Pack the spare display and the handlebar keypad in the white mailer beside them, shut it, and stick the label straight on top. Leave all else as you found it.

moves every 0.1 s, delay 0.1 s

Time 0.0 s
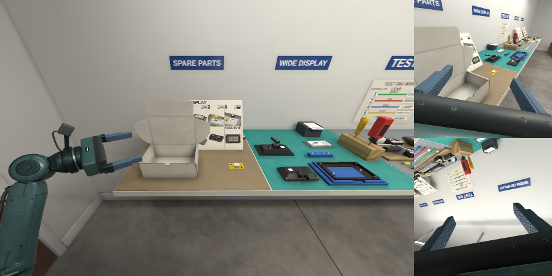C529 R638531292541508591409493541110e613599224 L444558349581506559556524421110e405608264

hold
R500498500 L500498500
R500493500e500493500 L500493500e500493500
R500486500e499486500 L500486500e500485499
R500480500e499480500 L500480500e500480500
R500476500e503476500 L500476500e499478502
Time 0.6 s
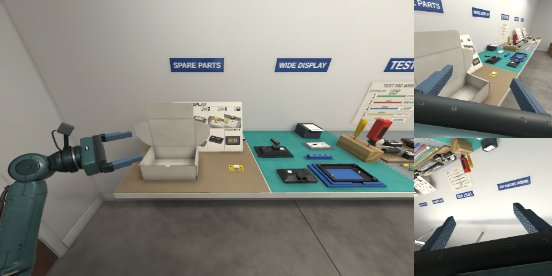C529 R638530292541507591409494541110e613599224 L444557349581506559556525421110e405608264

R500474500e505474501 L500474500e498477503
R500476500e503477501 L500477500e499478501
R500479500e500480500 L500480500e500480500
R500481500e499481500 L500481500e500480499
R500481500e499481500 L500480500e500480500
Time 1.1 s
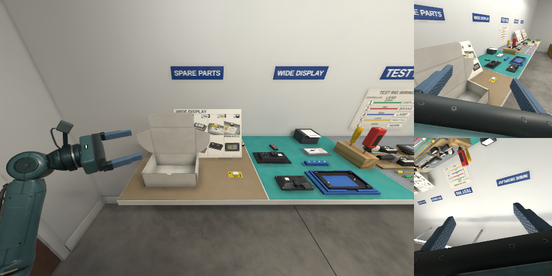C529 R638529292541508591409493541110e615598224 L444556349581506559556524421110e404607265

R500481500e499481500 L500480500e501480500
R500480500e500480500 L500480500e501480500
R500480500e500480500 L500480500e500480499
R500479500e500480500 L500480500e500480500
R500481500e499481500 L500481500e501480499
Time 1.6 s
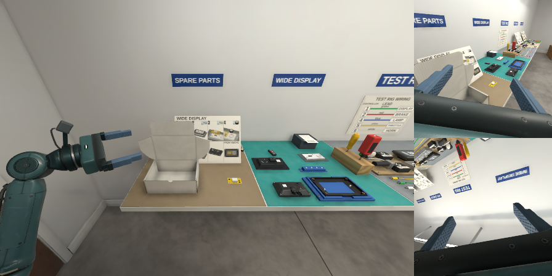C529 R638529292541508591409494541110e615598224 L444556349581506559556524421110e404607265

R500485500e495484499 L500485500e502482497
R500491500e494491498 L500491500e503488496
hold
R500500500
hold
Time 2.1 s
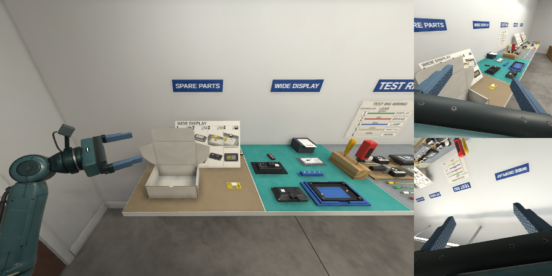C529 R638531292541508591409493541110e613600223 L444558349581506559556524421110e405608264

hold
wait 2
B501497502
B503494505
B505490508
B506487511
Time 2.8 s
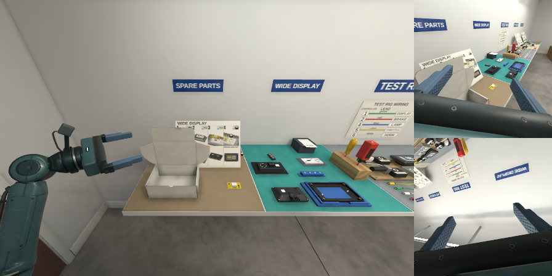C529 R638531292541507591409493541110e614599224 L444558349581506559556525421110e406608264

B508483513
B509480516
B511477518
B512475520
B513473522
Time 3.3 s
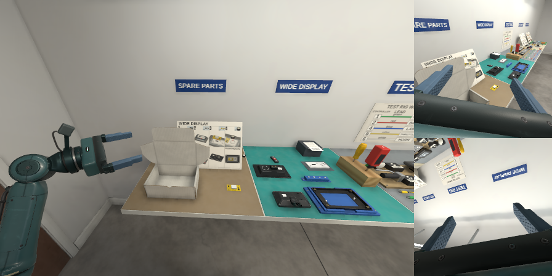C529 R638531292541508591409493541110e615599225 L444558349581506559556525421110e406608264

B515470525
B516468526
B517466528
B517465529
B518464530
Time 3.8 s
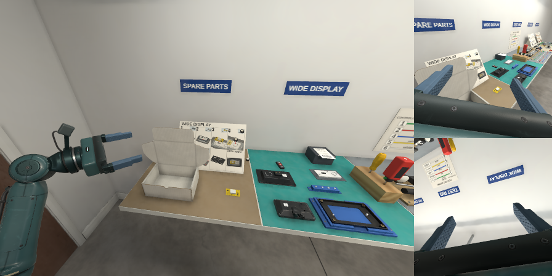C529 R638531292541508591409493541110e615599225 L444558349581506559556524421110e407608264

B518463530
B519462531
B519461532
B519462531
B519462531
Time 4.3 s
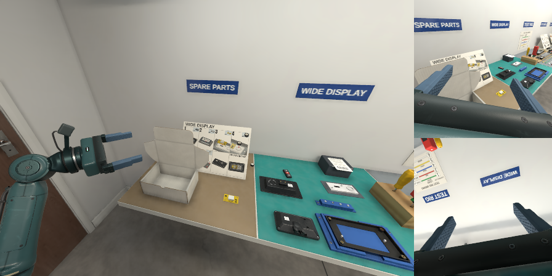C529 R638531292541508591409493541110e615599225 L444558349581506559556524421110e407608264

B518462531
B518463530
B517465529
B517466528
B516468526
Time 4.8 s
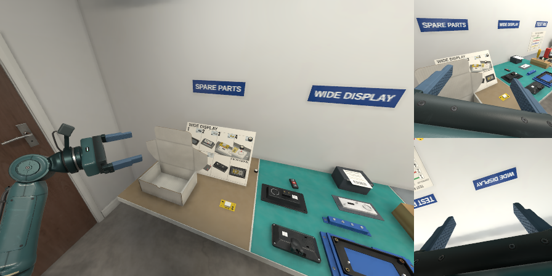C529 R638531292541508591409493541110e615599225 L444558349581506559556524421110e406608264

B515470524
B513472523
B512474521
B511477519
B510480516
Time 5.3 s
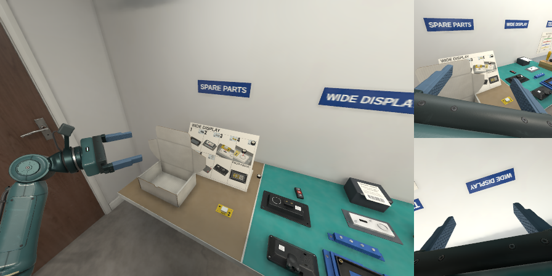C529 R638531292541508591409493541110e614599225 L444558349581506559556525421110e406608264

B508483514
B506486511
B505490508
B503493505
B502497503
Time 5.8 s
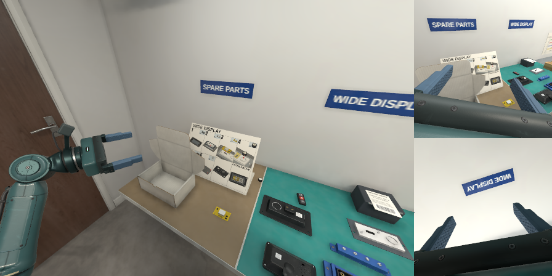C529 R638531292541508591409493541110e613599224 L444558349581506559556525421110e405608264

hold
hold
hold
hold
R499505507497499491460 L507502496506506503460
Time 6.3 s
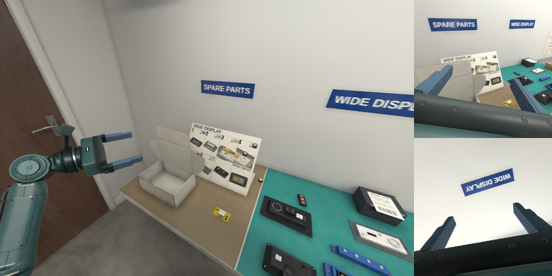C529 R638531292541508591409494541110e613599223 L444558349581506559556524421110e405608264

R498511516494497481460 L515505492513512506460
R496518526493493471460 L524509487522518509460
R493522533492489465460 L532511482530523511466
R489525537495486463500 L535512480536525510500
R485525538499484465500 L535513479539524507500e526508513
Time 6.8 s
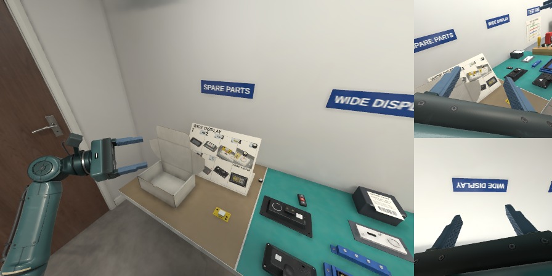C529 R635539304531501595413540528074e607604215 L456562343594502533526561425073e412611268

R483523535504483471500 L534512479539522504500
R483520531507482477500 L532512480539519502500
R485517525509484485500 L528511483535515500500
R487514521510486491500 L525510485531513498500
R489512520512488495500e487514521 L525511485530512497500
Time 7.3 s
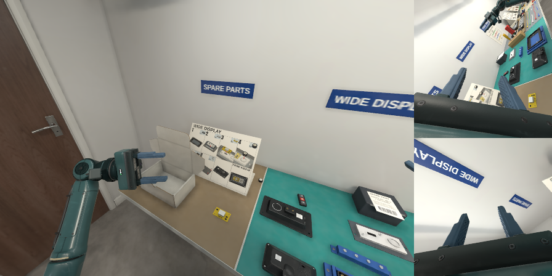C529 R626550321498484599432573511056e607603210 L473568332600495497504597478062e425614272

R491512519515488499500 L526512484532511496500
R491512521518488505500 L530514482538511495500e518504501
R493512522521489511500 L535516479543512493500e514503500
R499513523521493520500 L538519478545512492500e507501500
R506515524519496528500 L540521478546512491500e506500501
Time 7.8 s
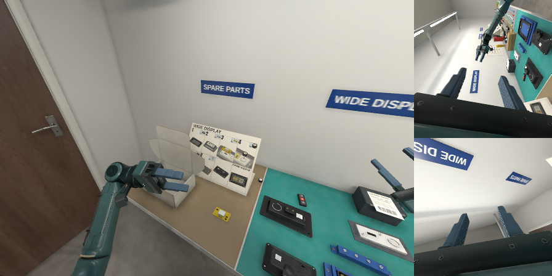C529 R622556332482451585423561519056e586616236 L490576322596496472517588544062e433616272

R512520526513500534500 L540523477547512491500e504499503
R518527529506504539500 L540524477547512492500e509500504
R520536531498506542500 L540525478546513494500
R518542532490506542500 L539524479545513495500
R513542529485505537500 L534522482541512497500
